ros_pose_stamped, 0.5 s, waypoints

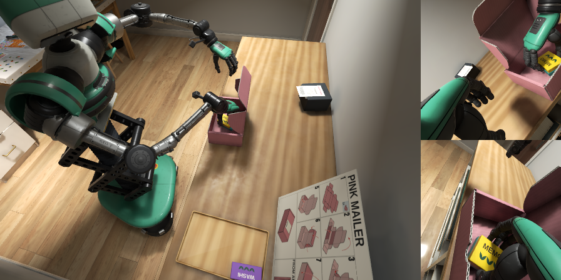R 574 26 832, 0 -1 -100, 58 81 -1, 51, tips 16 11 124, 21 77 126, 4 77 125, -13 76 122, -28 77 109. L 580 241 936, 13 -9 -99, -81 57 -16, 57, tips 15 -11 124, 21 -83 125, 4 -83 126, -12 -83 121, -27 -85 109. Base. Camera 541 -687 1591, -4 62 -79, 100 -1 -6
right_pose: {position: {x: 0.5736, y: 0.0259, z: 0.8320}, orientation: {x: 0.307, y: 0.952, z: -0.003, w: 0.000}}
right_gripper: {position: 0.0512}
right_thumb: {thumb_x: 0.0158, thumb_y: 0.0107, thumb_z: 0.1243}
right_index: {index_x: 0.0210, index_y: 0.0770, index_z: 0.1256}
right_middle: {middle_x: 0.0040, middle_y: 0.0768, middle_z: 0.1250}
right_ring: {ring_x: -0.0125, ring_y: 0.0755, ring_z: 0.1215}
right_little: {little_x: -0.0275, little_y: 0.0773, little_z: 0.1090}
left_pose: {position: {x: 0.5800, y: 0.2410, z: 0.9364}, orientation: {x: -0.459, y: 0.885, z: -0.070, w: 0.038}}
left_gripper: {position: 0.0565}
left_thumb: {thumb_x: 0.0147, thumb_y: -0.0113, thumb_z: 0.1242}
left_index: {index_x: 0.0213, index_y: -0.0828, index_z: 0.1252}
left_middle: {middle_x: 0.0039, middle_y: -0.0828, middle_z: 0.1255}
left_ring: {ring_x: -0.0122, ring_y: -0.0833, ring_z: 0.1213}
left_little: {little_x: -0.0272, little_y: -0.0853, little_z: 0.1092}
base: {forward: 0.0000, left: 0.0000, turn_left: 0.000}

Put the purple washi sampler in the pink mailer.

right_pose: {position: {x: 0.5737, y: 0.0256, z: 0.8323}, orientation: {x: 0.307, y: 0.952, z: -0.003, w: 0.000}}
right_gripper: {position: 0.0647}
right_thumb: {thumb_x: 0.0148, thumb_y: 0.0070, thumb_z: 0.1244}
right_index: {index_x: 0.0210, index_y: 0.0866, index_z: 0.1256}
right_middle: {middle_x: 0.0040, middle_y: 0.0865, middle_z: 0.1250}
right_ring: {ring_x: -0.0125, ring_y: 0.0864, ring_z: 0.1215}
right_little: {little_x: -0.0267, little_y: 0.0869, little_z: 0.1091}
left_pose: {position: {x: 0.5800, y: 0.2409, z: 0.9365}, orientation: {x: -0.459, y: 0.885, z: -0.070, w: 0.038}}
left_gripper: {position: 0.0569}
left_thumb: {thumb_x: 0.0148, thumb_y: -0.0110, thumb_z: 0.1242}
left_index: {index_x: 0.0212, index_y: -0.0830, index_z: 0.1252}
left_middle: {middle_x: 0.0039, middle_y: -0.0830, middle_z: 0.1255}
left_ring: {ring_x: -0.0122, ring_y: -0.0834, ring_z: 0.1213}
left_little: {little_x: -0.0272, little_y: -0.0844, little_z: 0.1092}
base: {forward: 0.0000, left: -0.0001, turn_left: 0.000}
